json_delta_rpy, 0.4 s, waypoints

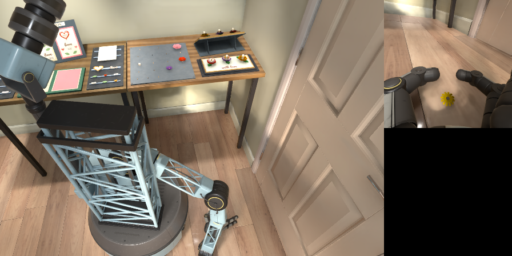R 66 -508 42, 95 -24 -19, -22 -97 10, 30, tips 0 -28 158, 30 125 157, 0 25 160, -30 122 159. Camera -615 -398 1691, 65 7 -75, 11 -99 0

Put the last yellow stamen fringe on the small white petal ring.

{"arm": {"position": {"x": -1.0, "y": -0.2, "z": 2.6}, "rotation": {"roll": 0.3, "pitch": 1.1, "yaw": 0.0}, "grip": 0.19, "thumb": {"thumb_x": 0.0, "thumb_y": 0.1, "thumb_z": 0.1}, "index": {"index_x": 0.0, "index_y": 0.1, "index_z": -0.1}, "middle": {"middle_x": 0.0, "middle_y": -0.7, "middle_z": -0.1}, "ring": {"ring_x": 0.0, "ring_y": 2.9, "ring_z": -2.8}}}
